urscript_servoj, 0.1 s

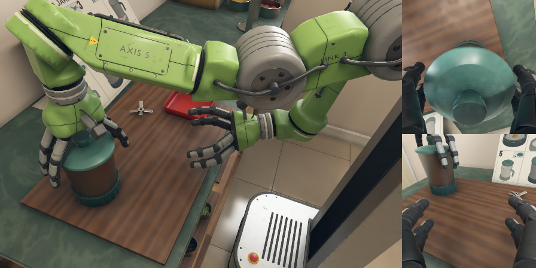R joints -73 -21 68 16 72 57 7, 409 222 86, 90 35 -26, 37 -93 0, 118, tips 18 -67 146, 18 67 146, -18 67 146, -18 -67 146. L joints 22 21 33 49 47 -130 -89, 569 392 125, 0 0 -100, 41 91 0, 126, tips 18 74 147, 18 -74 147, -18 -74 147, -18 74 147. Torso joints 841. Base. Camera 262 664 568, 20 -67 -71, -93 -35 7
servoj([-1.2702, -0.3609, 1.1859, 0.2784, 1.2540, 0.9978, 0.1245]) # right
rq_move(17) # right
set_thumb([0.018, -0.067, 0.146]) # right
set_index([0.018, 0.067, 0.146]) # right
set_middle([-0.018, 0.067, 0.146]) # right
set_ring([-0.018, -0.067, 0.146]) # right
servoj([0.3777, 0.3730, 0.5791, 0.8518, 0.8166, -2.2640, -1.5532]) # left
rq_move(0) # left
set_thumb([0.018, 0.074, 0.147]) # left
set_index([0.018, -0.074, 0.147]) # left
set_middle([-0.018, -0.074, 0.147]) # left
set_ring([-0.018, 0.074, 0.147]) # left
set_torso([0.841])
set_base([0.000, 0.000, 0.0000])

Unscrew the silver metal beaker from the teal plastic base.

set_thumb([0.018, -0.067, 0.147]) # right
servoj([0.3778, 0.3716, 0.5787, 0.8537, 0.8156, -2.2622, -1.5540]) # left
set_thumb([0.018, 0.071, 0.147]) # left
set_index([0.018, -0.071, 0.147]) # left
set_middle([-0.018, -0.071, 0.147]) # left
set_ring([-0.018, 0.071, 0.147]) # left
set_base([0.000, 0.000, 0.0001])
